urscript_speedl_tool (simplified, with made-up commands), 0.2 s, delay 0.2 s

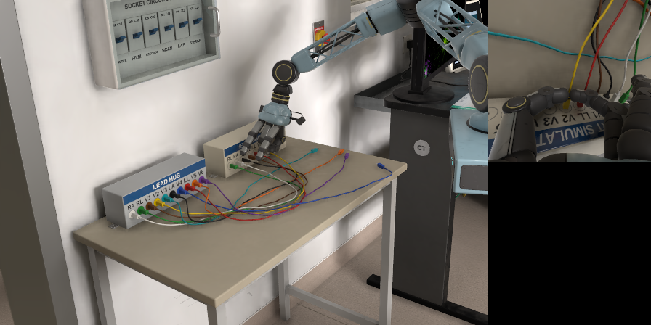R 36 763 1907, -26 95 -17, -51 -28 -82, 0, tips 0 -14 158, 30 113 166, 0 9 159, -30 113 166. Base. Camera 799, -2 38 92, 100 6 0

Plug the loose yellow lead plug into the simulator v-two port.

speedl(in_tool([0.039, 0.007, -0.058, 0.00, 0.00, 0.00]), a=5)
rq_move(230)
set_thumb([0.000, -0.011, 0.001])
set_index([0.000, 0.005, -0.004])
set_middle([0.000, 0.009, 0.000])
set_ring([0.000, 0.008, -0.005])
set_base([0.000, 0.000, 0.00])
